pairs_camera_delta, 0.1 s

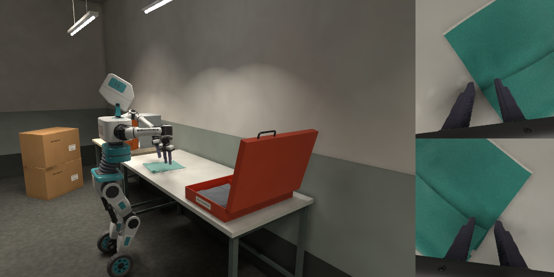R -344 209 2297, 5 93 36, 85 15 -50, 38. L -455 167 2507, 18 97 15, 8 14 -99, 39. Base. Camera 1512, 1 -98 -19

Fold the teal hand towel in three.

R: position x=+16 y=-7 z=+4 rotation rx=-0.9 ry=+8.6 rz=+3.1 grip=+7 | L: position x=+13 y=-7 z=+8 rotation rx=-0.2 ry=-8.6 rz=-0.2 grip=+6 | base forward=+0 left=+0 turn_left=+0.0
